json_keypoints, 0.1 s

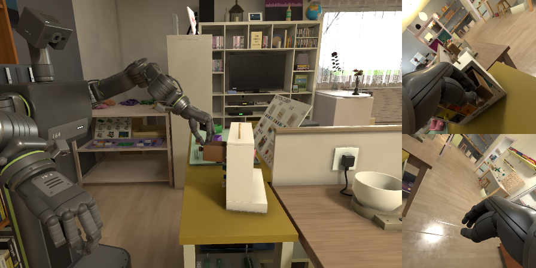R 582 -480 953, 14 -3 -99, 98 -17 14, 6, tips 12 30 104, 20 49 106, 6 49 105, -8 34 55, -18 33 50. L 667 -65 985, 17 1 -98, -98 -6 -17, 0, tips 13 -34 104, 20 -45 105, 6 -45 105, -9 -36 47, -18 -35 42. Base. Camera 824 -718 1200, -24 93 -27, 97 24 -2
{"right": {"points": [566.1, -476.9, 1071.7, 569.6, -477.9, 951.0, 595.4, -482.4, 954.7], "thumb": [12.3, 30.0, 104.1], "index": [19.6, 48.8, 105.5], "middle": [5.8, 49.3, 105.3], "ring": [-8.0, 34.3, 54.9], "little": [-18.0, 32.8, 49.7]}, "left": {"points": [646.5, -66.6, 1102.7, 657.6, -65.5, 982.8, 677.2, -64.2, 986.3], "thumb": [12.9, -33.8, 104.0], "index": [19.9, -45.1, 105.3], "middle": [5.6, -44.8, 105.0], "ring": [-8.7, -36.2, 46.7], "little": [-18.3, -35.0, 42.3]}, "base": [0.0, 0.0, 0.000]}

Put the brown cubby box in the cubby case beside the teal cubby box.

{"right": {"points": [566.0, -477.0, 1071.6, 569.4, -478.1, 950.9, 595.4, -482.6, 954.6], "thumb": [12.4, 30.4, 104.1], "middle": [6.6, 49.6, 105.3], "little": [-17.9, 32.8, 49.8]}, "left": {"points": [647.0, -66.3, 1102.0, 663.6, -65.1, 982.7, 683.1, -64.1, 987.1], "thumb": [14.7, -45.5, 99.8], "index": [19.1, -39.7, 103.1], "middle": [4.9, -38.8, 101.9], "ring": [-8.8, -36.4, 46.4], "little": [-18.0, -35.0, 42.3]}, "base": [0.0, -0.2, 0.000]}
